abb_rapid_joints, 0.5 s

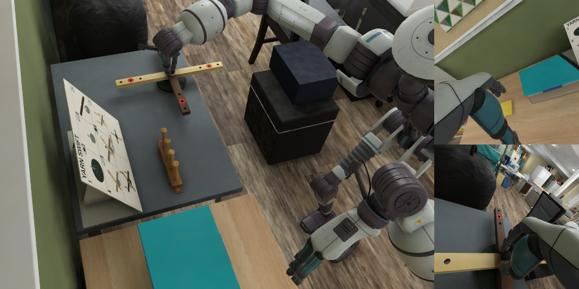R joints 148 80 -120 90 70 -113 138, 576 -748 80, 0 -1 -100, -69 -73 0, 24, tips 21 34 153, 33 76 154, 9 81 155. L joints 110 41 -37 105 57 -111 41, 765 234 345, 0 0 -100, -100 0 0, 119, tips 22 14 152, 30 -130 154, 6 -130 154. Torso joints 332. Base. Camera 1218 364 1210, -40 -47 -78, -82 57 8
T_ROB_R: MoveAbsJ [148.0,80.0,-120.2,89.8,70.1,-112.8,138.4], vmax, fine, tool0;
T_ROB_R: g_MoveTo 23.8;
T_ROB_R: Set_thumb [21.5,34.1,153.1];
T_ROB_R: Set_index [33.4,75.9,154.4];
T_ROB_R: Set_middle [9.4,80.7,154.8];
T_ROB_L: MoveAbsJ [110.1,40.8,-37.0,105.3,57.2,-110.6,40.9], vmax, fine, tool0;
T_ROB_L: g_MoveTo 119.0;
T_ROB_L: Set_thumb [21.5,13.6,151.9];
T_ROB_L: Set_index [29.9,-129.6,153.6];
T_ROB_L: Set_middle [5.8,-130.1,154.5];
Set_torso [331.5];
Set_base [0.0,0.0,0.0];

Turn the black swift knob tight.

T_ROB_R: MoveAbsJ [153.2,73.6,-131.0,79.0,87.6,-114.9,159.9], vmax, fine, tool0;
T_ROB_R: g_MoveTo 5.9;
T_ROB_R: Set_thumb [24.2,60.3,145.0];
T_ROB_R: Set_index [32.3,65.2,150.6];
T_ROB_R: Set_middle [8.0,68.0,149.4];
T_ROB_L: MoveAbsJ [110.0,40.9,-37.0,105.4,57.3,-110.6,41.0], vmax, fine, tool0;
